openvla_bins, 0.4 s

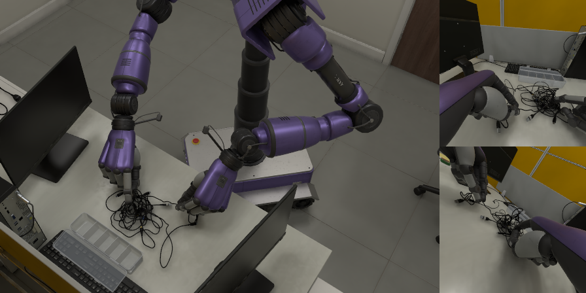R -357 166 1859, 2 80 60, -12 59 -80, 0, tips 57 137 165, 51 192 212, 9 70 112, -17 66 103, -38 65 96. L -140 213 1723, -63 42 66, 14 -77 62, 0, tips 26 -74 218, 31 -95 221, 11 -79 110, -18 -75 98, -39 -74 89. Camera 2286, 2 -63 -78

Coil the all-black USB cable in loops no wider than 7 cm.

128 128 128 128 128 128 0 128 128 128 128 128 128 128 128 128 128 128 128 128 128 128 147 125 122 130 122 133 0 128 128 128 128 128 128 128 128 128 128 128 128 128 128 128
